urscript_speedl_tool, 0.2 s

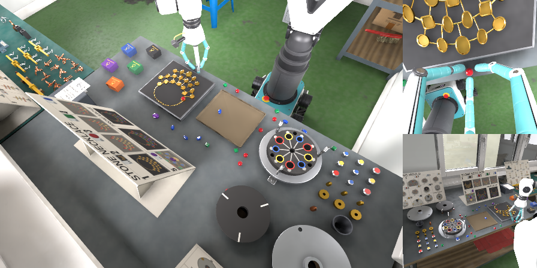R -60 655 660, 1 100 0, -17 0 99, 22, tips 0 -17 199, 15 9 200, -15 8 200. Base. Camera 668, -6 88 46, 100 7 0

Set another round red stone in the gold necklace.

speedl(in_tool([0.000, 0.000, 0.000, 0.00, 0.00, 0.00]), a=5)
rq_move(226)
set_thumb([0.000, 0.010, -0.001])
set_index([-0.011, -0.008, 0.004])
set_middle([0.012, -0.007, 0.002])
set_base([0.000, 0.000, 0.00])
